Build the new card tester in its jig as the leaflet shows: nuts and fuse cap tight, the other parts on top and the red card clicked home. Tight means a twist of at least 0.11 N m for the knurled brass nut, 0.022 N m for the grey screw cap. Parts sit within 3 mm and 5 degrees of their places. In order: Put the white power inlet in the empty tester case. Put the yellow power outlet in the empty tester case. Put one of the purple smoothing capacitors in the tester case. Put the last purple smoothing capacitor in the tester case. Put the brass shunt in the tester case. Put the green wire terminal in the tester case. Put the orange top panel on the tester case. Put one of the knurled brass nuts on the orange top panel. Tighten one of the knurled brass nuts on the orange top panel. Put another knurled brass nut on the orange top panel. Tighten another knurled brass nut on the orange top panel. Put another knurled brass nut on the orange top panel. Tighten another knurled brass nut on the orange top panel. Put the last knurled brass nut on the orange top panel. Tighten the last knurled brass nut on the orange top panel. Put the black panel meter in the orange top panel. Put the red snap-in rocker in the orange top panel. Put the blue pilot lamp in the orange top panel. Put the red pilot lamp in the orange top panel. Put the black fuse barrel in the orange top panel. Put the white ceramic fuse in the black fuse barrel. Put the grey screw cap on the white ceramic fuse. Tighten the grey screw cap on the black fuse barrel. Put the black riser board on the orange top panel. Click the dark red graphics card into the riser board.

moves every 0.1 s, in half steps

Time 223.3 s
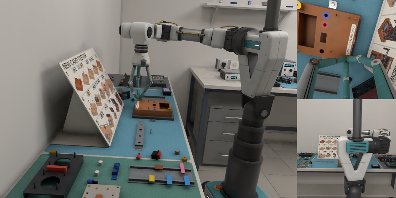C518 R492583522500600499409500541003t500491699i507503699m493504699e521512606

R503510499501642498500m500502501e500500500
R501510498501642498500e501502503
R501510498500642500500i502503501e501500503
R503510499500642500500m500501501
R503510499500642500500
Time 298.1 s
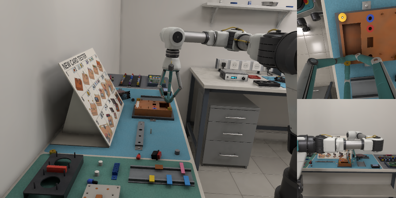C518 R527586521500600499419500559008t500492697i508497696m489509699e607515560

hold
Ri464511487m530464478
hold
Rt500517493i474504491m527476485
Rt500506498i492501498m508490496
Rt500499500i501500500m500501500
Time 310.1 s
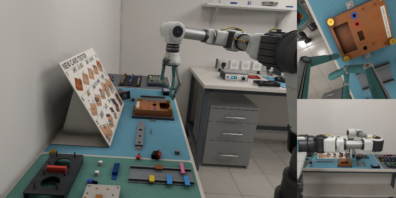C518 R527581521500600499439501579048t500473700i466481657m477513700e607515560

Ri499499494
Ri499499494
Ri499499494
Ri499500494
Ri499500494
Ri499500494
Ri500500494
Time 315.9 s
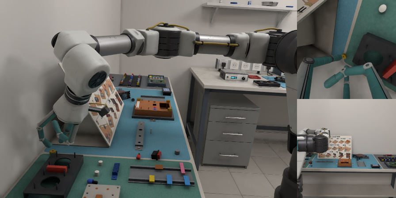C518 R440587405460585535475526407041t500480700i464480640m483510700e515514456

R485530515
R485532517
R485532515
R487528511
R492522507
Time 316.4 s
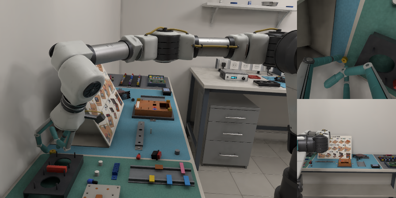C518 R436594409460585535475526407041t500480700i464480640m483510700e515518457

R495514504
R499506502
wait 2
Rm499500500
hold
Rt500502501m502498501
hold
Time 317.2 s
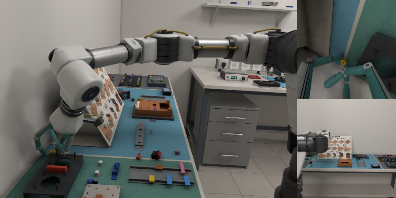C518 R435596409460585535475526407041t500480700i464480640m483510700e515519457

Rt500503500
Rt500505499
Rt500506499
Rt500505499
Rt500505499
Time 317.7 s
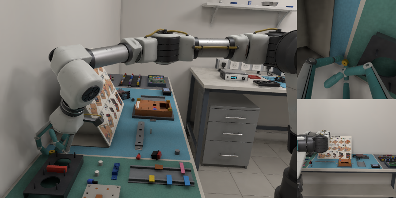C518 R435596409460585535475526407037t500485700i464480640m484509701e515519457

Rt500505499
hold
Rt500504499
hold
hold
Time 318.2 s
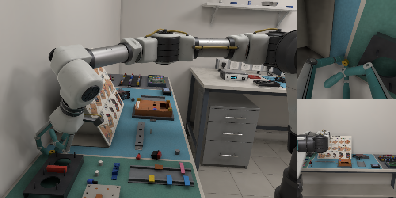C518 R435596410460585535475527407036t500487700i464480640m484509701e515519457

R502496496
R502490496
R502482496
R503474499t500498501
R503474499t500496501
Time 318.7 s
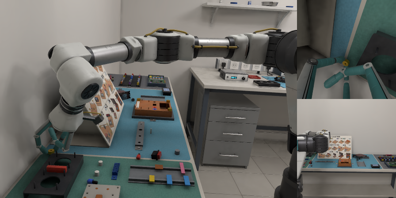C518 R435594409460585535475527407035t500488699i464480640m484509701e515518457

R503480499
hold
Rt500501499
Rt500502499
hold
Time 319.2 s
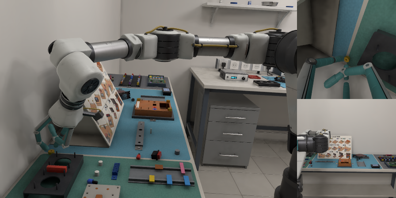C518 R435592409460585535475526407036t500486699i464480640m485508701e515517457

Rt500501500
Rt500497500m498501499
Rt500497500
hold
Rt500497500m499501500
Rt500497500
Rt500497500
hold
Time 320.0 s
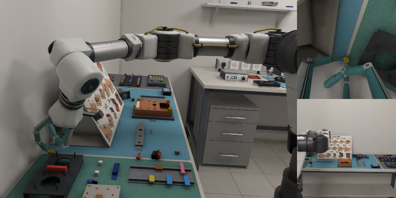C518 R435592409460585535475526407041t500480699i464480640m483510700e515517457

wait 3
R507486495
R512476490
R516468486
R518468487
R514476490
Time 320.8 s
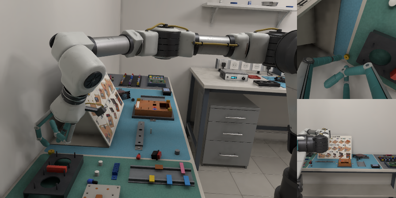C518 R437587407460585535475526407041t500480699i464480640m483510700e515515457

hold
hold
hold
R504484497
R505476494
R508488489
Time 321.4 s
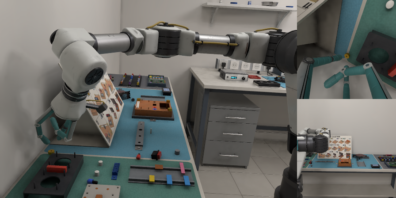C518 R438585407460585535475526407041t500480699i464480640m483510700e515513457

R508510489
R507518490
hold
hold
hold
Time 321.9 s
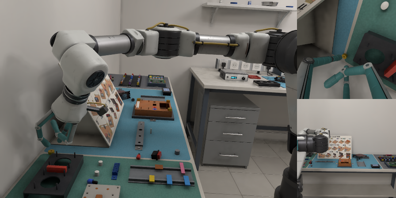C518 R439587405460585535475526407041t500480699i464480640m483510700e515514456

hold
R497508505
R491520509
R486530513
R486534513
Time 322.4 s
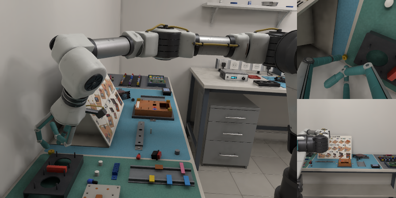C518 R437590407460585535475526407041t500480699i464480640m483510700e515516456

R487532511
R489528512
R491522509
R495514506
hold
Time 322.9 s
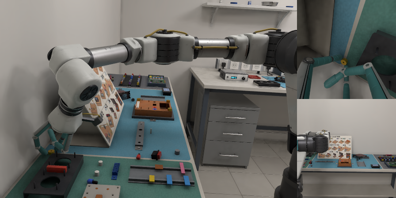C518 R435596409460585535475526407041t500480699i464480640m483510700e515519456

R500500500
hold
hold
R503498499m499501500
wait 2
Rt500502501m503499500
Rm502500501
hold
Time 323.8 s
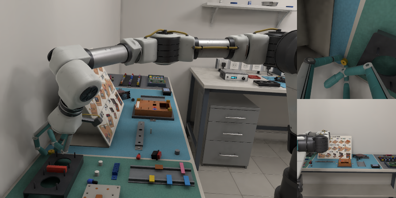C518 R434596409460585535475526407039t500482700i464480640m483510700e515519456

Rt500504500m502500501
Rt500504499
Rt500505499
Rt500505499
Rt500503500
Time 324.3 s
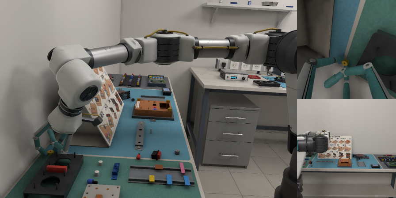C518 R434596409460585535475526407036t500487700i464480640m484510701e515519456

hold
hold
Rt500502499
Rt500501499
Rt500500499
Rt500499500
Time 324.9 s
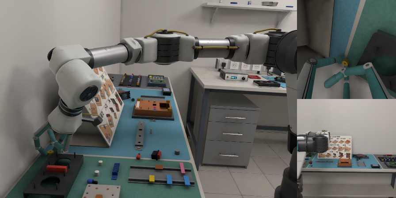C518 R434596409460585535475526407035t500488699i464480640m484510701e515519456

Rt500499500
R502496501t500499501
R502490501t500500501m501500500
R503482499
R503474499t500501500
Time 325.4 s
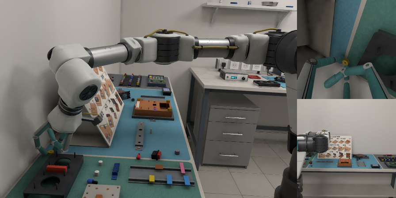C518 R434595409460585535475526407036t500486700i464480640m484510701e515519457

R504474497
R503480499
hold
hold
hold
Rt500498499m499501499
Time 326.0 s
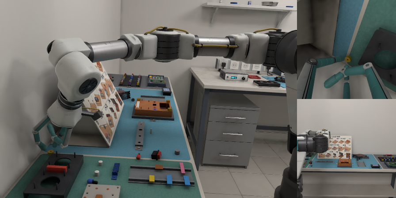C518 R434592409460585535475526407036t500486699i464480640m484510700e515517457

Rm498501499
hold
Rt500497500m499500499
Rt500496500
Rm498499499
Rt500498500m497499500
hold
Rm497500501
Rm499501501
hold
Rm500501501
Rm500501501
R504496497m500502501
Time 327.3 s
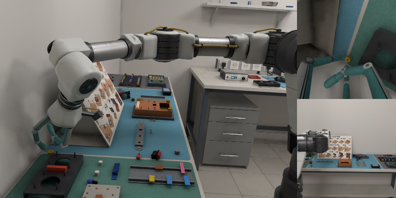C518 R434592409460585535475526407041t500481699i464480640m483510700e515517457

R508488493m500502500
R513478489m500501499
R516468486m500499499
R515468488
R512476490
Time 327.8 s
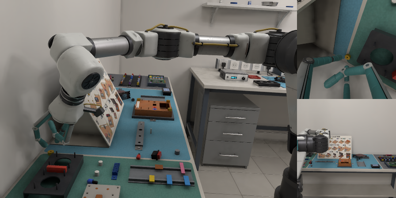C518 R436589408460585535475526407041t500481699i464480640m483511699e515515457

hold
hold
hold
hold
R504512502500488500500
R504526505500476500500
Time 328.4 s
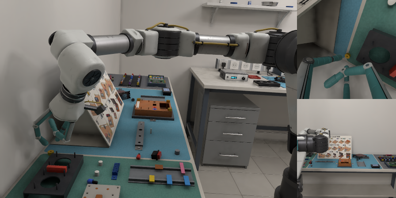C518 R437587407460585534476526406041t500481699i464480640m483510699e515514457

R500540509500472500500
R495542509500476500500
R492536507500484500500
R493526505
R496516503
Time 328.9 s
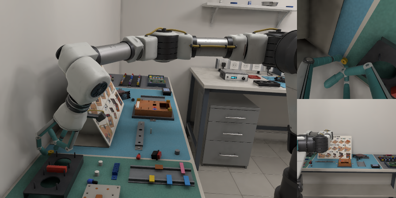C518 R435595408455585528491527404041t500481699i464480640m483510699e515518464

R499508502
R500504500
R502504501
Rm499500501
R502504501
Rt500499501
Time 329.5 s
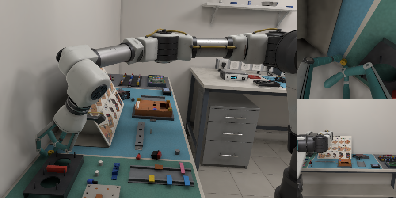C518 R435597408454585527492526404041t500480699i464480640m483509699e515519464

R502504501
Rm500501501
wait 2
R502498501
R502494501
R502492501
Rt500500499
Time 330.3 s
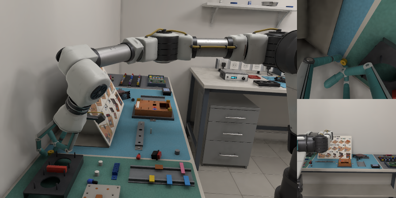C518 R435596409455585527492526404041t500480700i464480640m483510700e515519464

R504494500
hold
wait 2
Rt500502501m502498501
hold
Rt500502501m503498500
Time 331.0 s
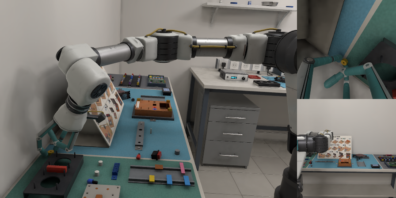C518 R435596409455585527492526404039t500481700i464480640m484509701e515519464

Rt500504500m505498499
Rt500504500m505498499
Rt500504499m504498499
Rt500505499m504497499
Rt500506499m505496499
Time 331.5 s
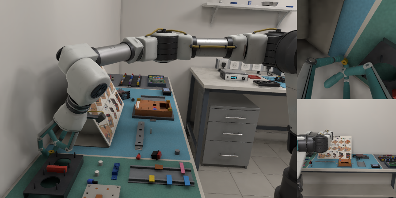C518 R435596409455585527492526404035t500485700i464480640m487508700e515519464

Rt500506498m505496498
Rm505495498
hold
Rm504494498
hold
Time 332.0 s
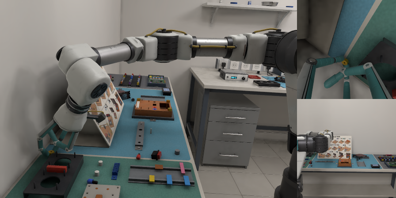C518 R435596409455585527492526404034t500487699i464480640m487508700e515519464

hold
R503496499
hold
R503492499
R503490499
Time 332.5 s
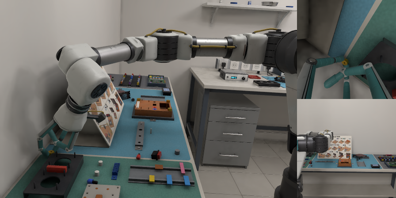C518 R435596409455585527492526404034t500487699i464480640m487508701e515519464

hold
R501490498
R501486498
R502480496
R504478497
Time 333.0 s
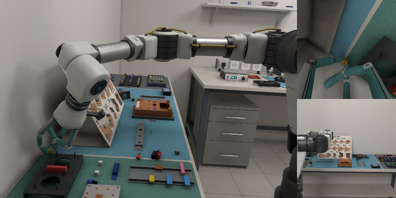C518 R435593409455585527492526404034t500487699i464480640m487508701e515518464

R503482499
R503488499
hold
hold
hold
R503488499
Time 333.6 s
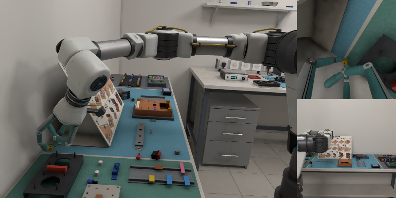C518 R435591409455585527492526404034t500487699i464480640m487508701e515517464

R503478499
R504458500
R512444499
R528434499
R550436499
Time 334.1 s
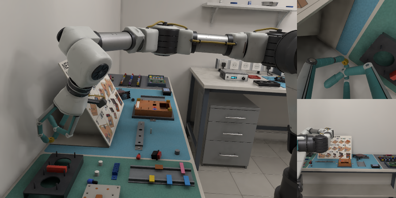C518 R436583409455585527492526404034t500487699i464480640m487508701e515512466

R580446499
R604462500
R622478507500498500500
R628490519501496498500
R620496542500488496500
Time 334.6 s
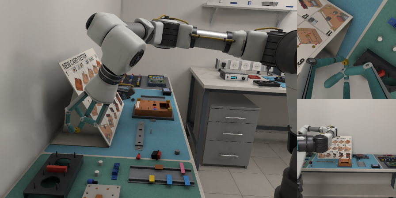C518 R457576410454585526493526404034t500487699i464480640m487508701e516508476

R604498568500482496500
R582498597498472495500
R566498620498466495500e555496662
R550496632498462495500
R544498636500462496500
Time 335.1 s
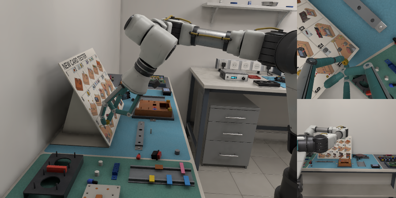C518 R474576430452586516513525404034t500487699i464480640m487508701e525508506

R542498635500460496500
R541498634501460498500
R540496636500460500500
R540498636499460502500
R540498636499460502500
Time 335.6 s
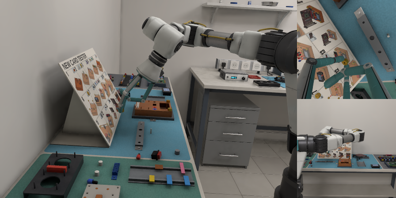C518 R482576455450587502539524411034t500487699i464480640m487508701e552511540

R540498636499460502500
R539496633500462504500
R537500628500464504500
R531514609500468504500
R524528589500474504500
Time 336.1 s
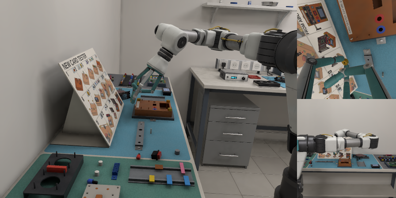C518 R490577485450585486563525426034t500487699i464480640m487508701e590516558

R515538558500482504500e580512515
R510538532501490503500
R507524513501494503500
R504510502
hold
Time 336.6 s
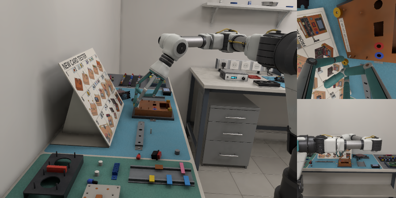C518 R492583493449584481569526432034t500487699i464480640m487508701e601517560

hold
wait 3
R504498500
R506498501
R511500506
R512500506
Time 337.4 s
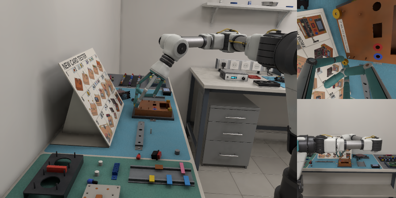C518 R493584494449584481569526432034t500487699i464480640m487508701e601517560

R511500508
R509500505
R505500503
R503502499
R501502498
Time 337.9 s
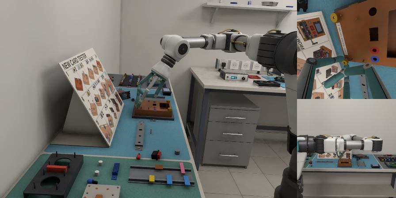C518 R494584495449584481569526432034t500487699i464480640m487508701e603517560

R502502496
R502502496
hold
R503502499
hold
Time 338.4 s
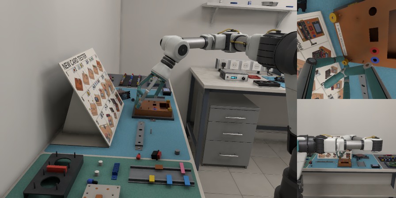C518 R494585495449584481569526432034t500487699i464480640m487508701e603517560

R503500499
hold
hold
R502498496
hold
R502500496
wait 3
Rt500497500m497502500
Rt500498499
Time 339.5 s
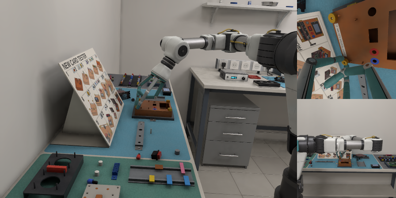C518 R494586495449584481569526432034t500486699i464480640m486508700e603517560

Rt500498499m497502500
Rt500497500
Rt500496501m501500500
R503496499t500498501m501499500
Rt500499501m500500499
hold
Rt500499500
Rm499500500
hold
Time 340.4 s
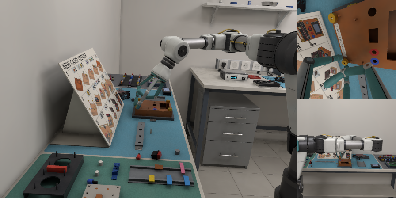C518 R494586495449584481569526432040t500480699i464480640m483510700e603517560

hold
R505486498
R509474500
R511464501
R512464502
R509474500
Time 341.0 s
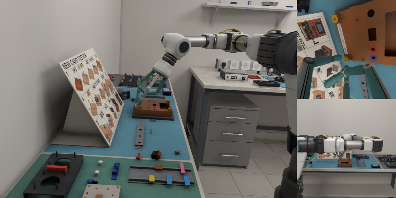C518 R495582495449584481569526432040t500480699i464480640m483510700e605517560

hold
hold
hold
R501496498504492500500t500501500i517510533m501500500
R499494497511482501500i541523556
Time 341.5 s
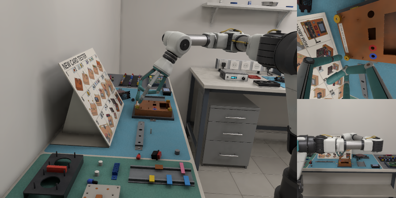C518 R496580496450584481570527434034t500481699i472484660m484510700e606517560

R497494496524464501500i545526550
R497496496536444501500i534519525
R496496495547422500500i517510508
R494498495554404501500
R495496493556394500500
